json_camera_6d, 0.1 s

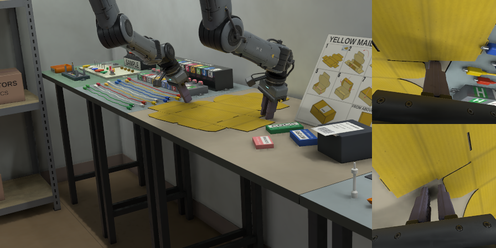R 272 -35 1867, -11 82 56, -47 -53 70, 17. L 6 -99 2167, 43 79 44, -49 -20 85, 0. Base. Camera 1327, -7 -96 -27
{"right": {"position": [0.272, -0.035, 1.867], "rotation": [-0.878, 0.185, -0.442, -0.467, -0.535, 0.704], "gripper": 0.017}, "left": {"position": [0.006, -0.099, 2.167], "rotation": [-0.757, 0.581, -0.299, -0.490, -0.202, 0.848], "gripper": 0.000}, "base": [0.000, 0.000, 0.000]}

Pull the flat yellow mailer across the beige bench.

{"right": {"position": [0.268, -0.031, 1.874], "rotation": [-0.869, 0.194, -0.455, -0.480, -0.551, 0.683], "gripper": 0.014}, "left": {"position": [0.006, -0.097, 2.169], "rotation": [-0.756, 0.582, -0.298, -0.490, -0.203, 0.848], "gripper": 0.000}, "base": [0.000, 0.000, 0.000]}
